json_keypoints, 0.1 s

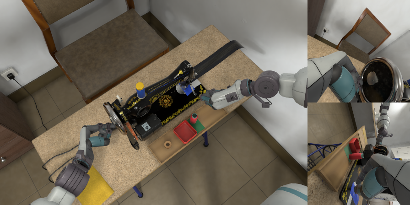R 589 -366 830, 70 1 -71, 2 100 3, 0, tips 21 46 153, 25 70 155, 9 55 92. L 695 31 861, -1 -93 -38, -95 -11 29, 0, tips 30 -54 100, 26 -57 153, 8 -54 93. Base. Camera 324 61 1800, 35 -21 -91, -59 -81 -3
{"right": {"points": [504.6, -366.8, 915.1, 588.9, -376.1, 829.6, 589.3, -356.2, 830.1], "thumb": [21.5, 46.0, 153.0], "index": [24.6, 69.8, 155.4], "middle": [8.6, 54.6, 92.5]}, "left": {"points": [696.1, 142.3, 906.6, 685.8, 30.0, 864.4, 704.8, 32.2, 858.5], "thumb": [29.5, -53.8, 100.1], "index": [26.2, -57.4, 152.9], "middle": [8.2, -54.4, 93.1]}, "base": [0.0, 0.0, 0.000]}

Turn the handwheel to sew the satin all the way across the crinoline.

{"right": {"points": [504.4, -368.1, 914.7, 588.7, -377.5, 829.2, 589.1, -357.2, 829.8], "thumb": [21.4, 45.9, 153.0], "index": [24.6, 69.9, 155.4], "middle": [8.6, 54.6, 92.6]}, "left": {"points": [663.6, 133.2, 924.2, 652.3, 21.1, 881.8, 671.3, 23.2, 875.9], "thumb": [29.7, -54.6, 99.4], "index": [25.3, -63.9, 154.7], "middle": [8.1, -54.3, 92.9]}, "base": [-0.1, 0.0, 0.000]}
